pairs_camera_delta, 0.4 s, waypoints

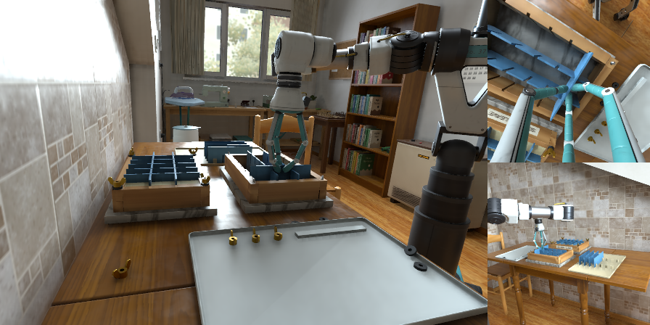R 98 13 736, -6 97 25, 25 26 -93, 6, tips 0 -7 199, 10 5 199, -9 6 199. Base. Camera 288, 5 -96 -26

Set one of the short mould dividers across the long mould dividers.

position x=+0 y=+10 z=+3 rotation rx=+0.2 ry=+0.0 rz=+0.1 grip=-6 thumb thumb_x=+0 thumb_y=+8 thumb_z=-3 index index_x=-3 index_y=-6 index_z=-2 middle middle_x=+3 middle_y=-6 middle_z=-2 | base forward=+0 left=+0 turn_left=+0.0
